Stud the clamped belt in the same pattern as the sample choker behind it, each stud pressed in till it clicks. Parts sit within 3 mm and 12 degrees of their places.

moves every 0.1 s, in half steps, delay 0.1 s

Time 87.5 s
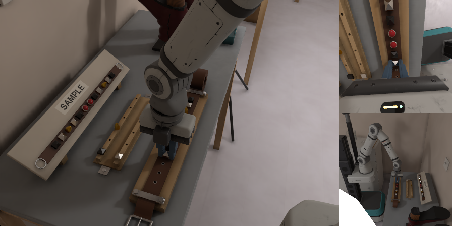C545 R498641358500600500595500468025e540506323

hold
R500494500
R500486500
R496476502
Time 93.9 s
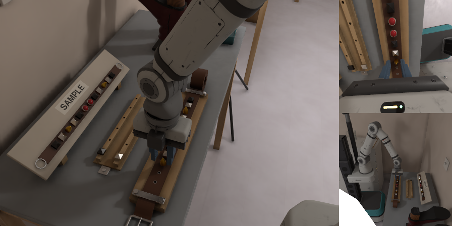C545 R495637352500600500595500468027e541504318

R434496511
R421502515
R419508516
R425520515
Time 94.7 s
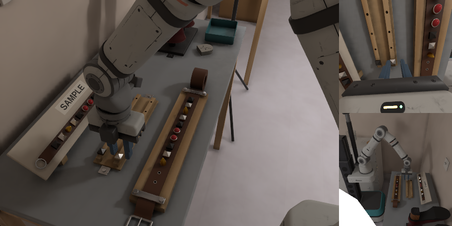C545 R470641357500600500595500468027e525515324

R498510501
hold
hold
hold
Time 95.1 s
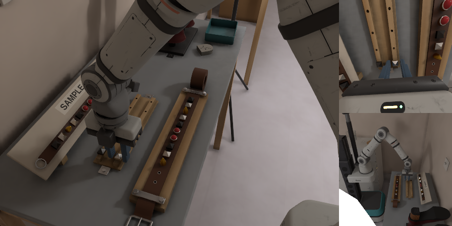C545 R470643357500600500595500468027e524515324

R500498500500500500473
hold
R500500500
hold
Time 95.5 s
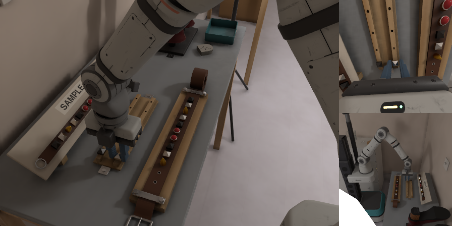C545 R470643357500600500595500468015e524515324

hold
hold
R502492499
R504482498
R513468494
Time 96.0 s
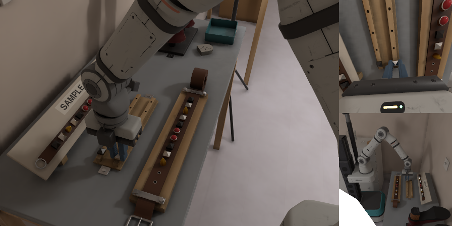C545 R470641357500600500595500468015e525515324

R527462487
R552460475
R576468464
R589490458
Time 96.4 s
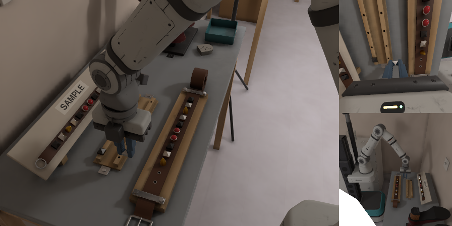C545 R479634352500600500595500468015e534507318

R587512459
R565526469
R542526482
R521522492
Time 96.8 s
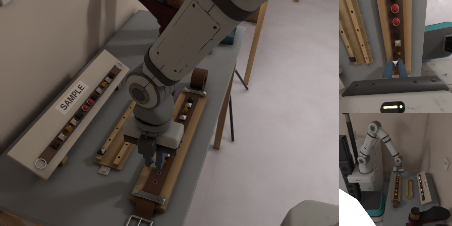C545 R493637346500600500595500468015e540504316

R507518497
R502516499
R500514500
hold
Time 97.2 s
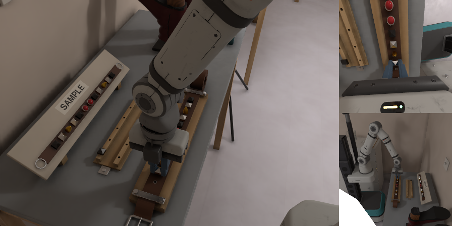C545 R494641345500600500595500468015e538505317

hold
hold
R500500500500500500512
hold
hold
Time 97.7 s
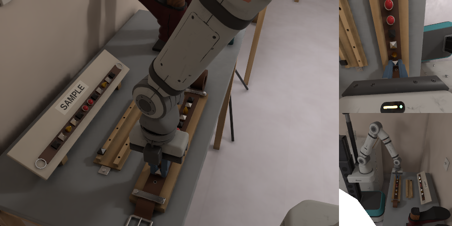C545 R494641345500600500595500468021e538505317

hold
R500498500
R500490500
R498482501
